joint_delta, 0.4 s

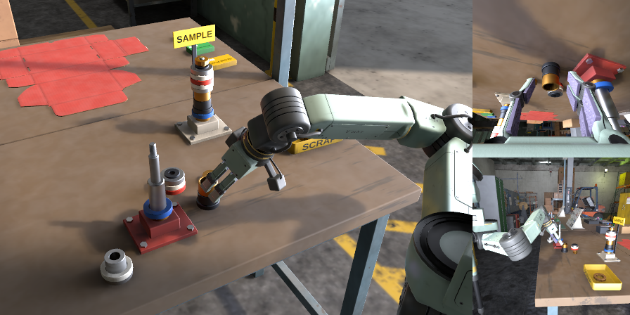R joints 78 96 -66 132 -97 88 -119, 671 -77 85, 53 -5 -85, 10 100 0, 58. Torso joints 565. Camera 214 524 687, 47 -66 -58, -80 -60 2

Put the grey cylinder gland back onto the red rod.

R473478426467431463491500
